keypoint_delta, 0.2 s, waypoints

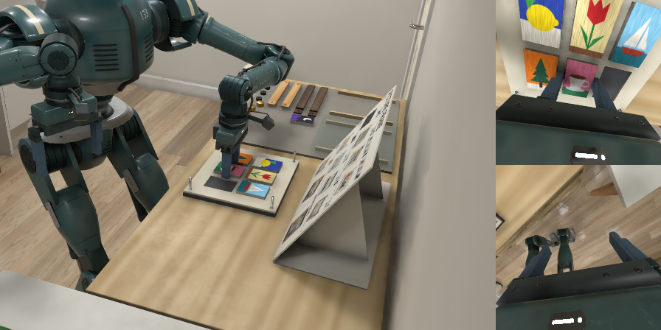R -308 529 889, 0 100 -1, -65 -1 -76, 110. L 3 676 1137, 0 100 0, -30 0 -96, 54. Base. Camera 1504, 4 51 86, 100 -7 0

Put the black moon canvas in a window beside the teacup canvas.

R500500500 L501472501500500497502500506 B500500500
